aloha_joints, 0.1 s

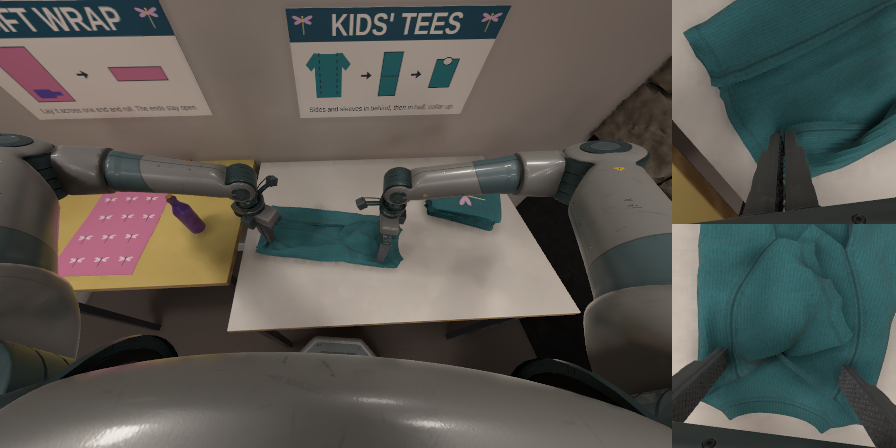R joints 79 32 -108 112 -109 72 -1, 508 -126 17, 0 0 -100, 100 -8 0, 124. L joints 81 48 -110 119 71 -69 53, 489 243 28, 0 -2 -100, -37 -93 1, 4. Torso joints 758. Base. Head 3 56. Camera 126 4 671, 56 3 -83, 5 -100 0
[1.418, 0.845, -1.927, 2.071, 1.235, -1.198, 0.923, 0.03, 1.376, 0.555, -1.880, 1.949, -1.894, 1.260, -0.016, 0.97, 0.758, 0.000, 0.000, 0.000, 0.052, 0.977]

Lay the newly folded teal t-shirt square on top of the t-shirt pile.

[1.415, 0.902, -1.897, 2.060, 1.289, -1.159, 0.949, 0.04, 1.374, 0.555, -1.881, 1.947, -1.897, 1.258, -0.016, 0.97, 0.758, 0.000, 0.000, 0.000, 0.053, 0.977]
